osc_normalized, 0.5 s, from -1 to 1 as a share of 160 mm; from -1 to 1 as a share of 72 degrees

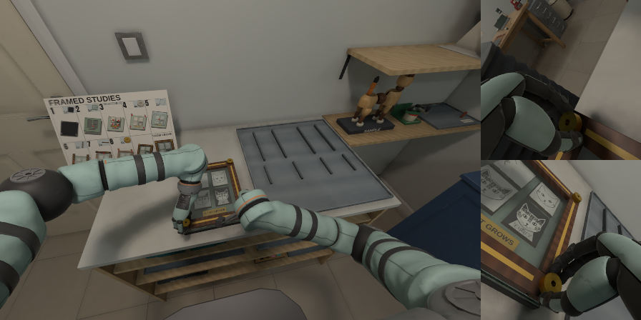R 389 -92 58, 0 0 -100, 99 -16 0, 20, tips 13 22 105, 20 55 105, 5 53 106. L 384 87 56, 0 -1 -100, 91 -41 0, 20, tips 13 -22 105, 20 -56 106, 5 -55 105. Base. Head -12 42. Camera 107 -17 591, 68 -15 -72, -20 -98 1

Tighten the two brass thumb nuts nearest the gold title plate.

[0.000, -0.003, 0.051, 0.005, 0.003, 0.749, 0.18, 0.002, -0.038, 0.002, 0.001, 0.039, 0.001, 0.000, 0.054, -0.004, -0.003, 0.002, 0.057, 0.006, -0.002, 0.751, 0.17, -0.002, 0.044, 0.002, 0.000, -0.032, 0.000, 0.002, -0.037, 0.000, 0.000, 0.000, 0.000, 0.000, 0.000]
